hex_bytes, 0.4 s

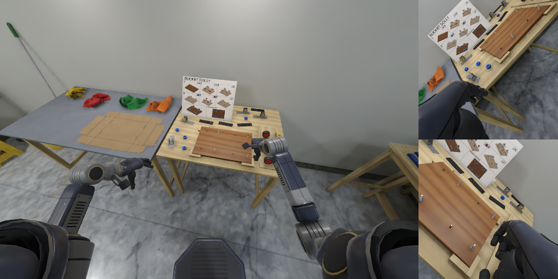R 240 620 442, 0 100 0, 4 0 100, 26, tips 16 18 106, 16 76 107, 6 44 75, -10 40 66, -21 39 60. L -311 598 299, 0 100 0, -43 0 -90, 96, tips 15 12 123, 21 -106 124, 4 -106 125, -13 -107 122, -28 -104 102. Base. Head 0 49. Camera 758, 0 75 66, 100 0 0

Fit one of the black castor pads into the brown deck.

8087E97F1800800800BAB8008008008008008008008008008008008008008008008048197F98008008000008008008008008008008008008008008008008008008008B77CC80A800800
